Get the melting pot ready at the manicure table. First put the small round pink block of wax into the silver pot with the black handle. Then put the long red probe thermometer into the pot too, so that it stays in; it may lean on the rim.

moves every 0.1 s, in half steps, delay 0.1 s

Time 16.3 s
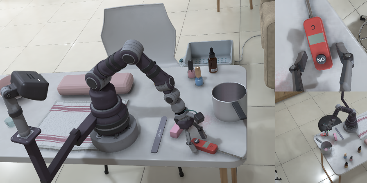C534 R505719492531594485440507420053e467633502

hold
R500502500500500500465
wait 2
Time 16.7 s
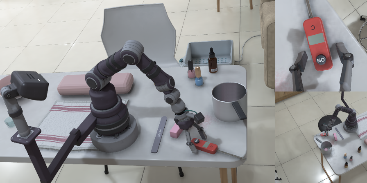C534 R505719492531594485440507420053e467633502

hold
hold
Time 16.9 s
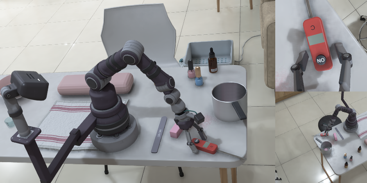C534 R505719492531594485440507420042e468633502

hold
hold
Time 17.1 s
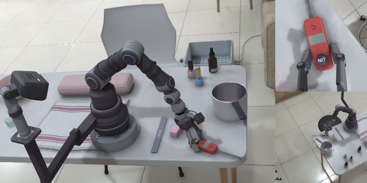C534 R505719492531594485440507420032e468633502

hold
hold
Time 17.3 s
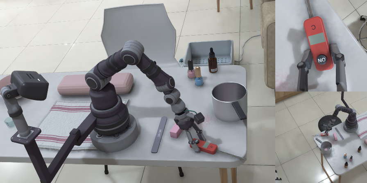C534 R505719492531594485440507420032e467633502

hold
R502488504
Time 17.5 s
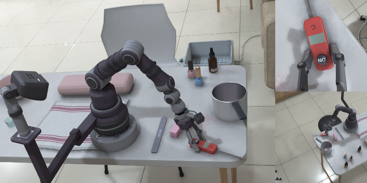C534 R505719492531594485440507420032e467633502

R503476508
R509452521502502500500
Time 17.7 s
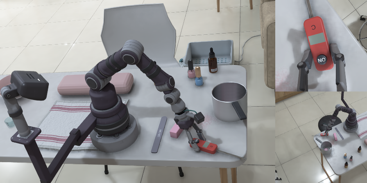C534 R505718492531594485440507420032e467633502

R514432535504504500500
R520414555512512499500
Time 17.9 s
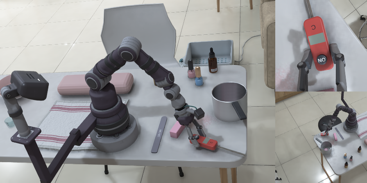C534 R506714494531594485440507421032e466631503

R525406570518520497500
R531406582526526496500
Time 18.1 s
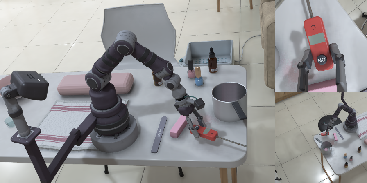C534 R508707498531594487437510423032e464627506

R532408590530530496500
R536414597532530498500
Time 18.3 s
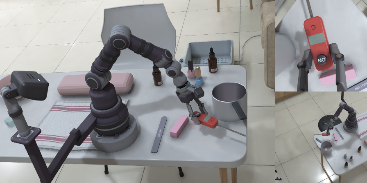C534 R510699505531595491431516429032e461623509

R537418601534530502500
R539424605536530504500
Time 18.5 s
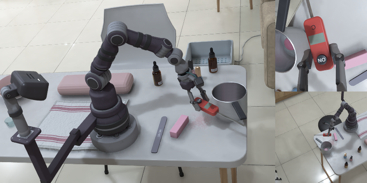C534 R513692513531595497426523437032e459621512

R539430607536530506500
R541438609536530506500
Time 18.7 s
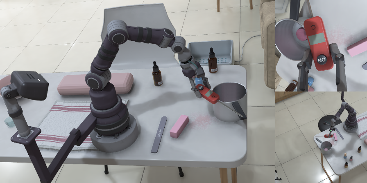C534 R516686522530595504420527446032e459621514

R541446611534530508500
R543454609531530510500
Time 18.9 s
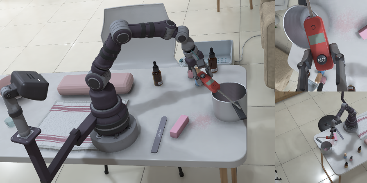C534 R520681531528595511415530456032e461622515

R541464603527528512500
R536476591523524512500
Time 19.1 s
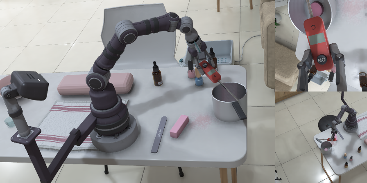C534 R523677539526595517411531466032e465624518

R529484574519518509500
R520490555514514505500
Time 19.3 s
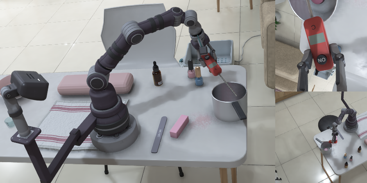C534 R526675547524595521408529474032e469628523

R514494537508508503500
R509496521504504502500
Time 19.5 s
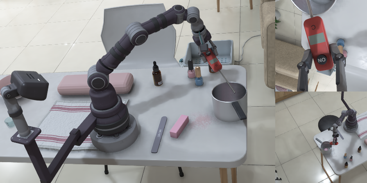C534 R528675551523594524406529479032e471631527

hold
hold
